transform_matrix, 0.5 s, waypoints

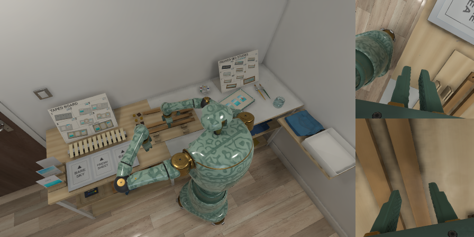R 517 52 56, -1 0 -100, -97 25 1, 42. L 342 328 216, 0 0 -100, 100 2 0, 14. Base. Camera -263 477 1382, 48 -32 -82, -57 -82 -1
right matrix: -0.253 -0.967 -0.009 0.517 -0.967 0.253 0.001 0.052 0.002 0.009 -1.000 0.056; gripper: 0.042
left matrix: -0.024 1.000 0.002 0.342 1.000 0.024 0.004 0.328 0.004 0.002 -1.000 0.216; gripper: 0.014
base: 0.000 0.000 0.000

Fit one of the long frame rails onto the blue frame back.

right matrix: -0.253 -0.967 -0.006 0.520 -0.967 0.253 0.002 0.053 0.000 0.006 -1.000 0.023
left matrix: -0.023 1.000 0.003 0.342 1.000 0.023 0.004 0.328 0.004 0.003 -1.000 0.216
